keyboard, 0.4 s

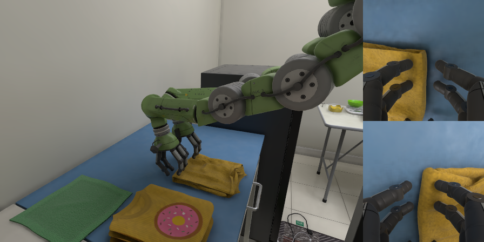R 32 456 810, 28 95 -13, 86 -31 -41, 33, tips 19 -24 146, 18 24 147, -18 24 146, -18 -24 146. L -30 457 693, 28 95 -13, -86 31 41, 32, tips 19 24 146, 18 -24 146, -18 -24 146, -18 24 146. Base. Camera 488, 0 35 94, 100 1 0

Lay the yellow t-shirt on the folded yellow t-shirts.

R> d1 f5 L> f5 w1 x1
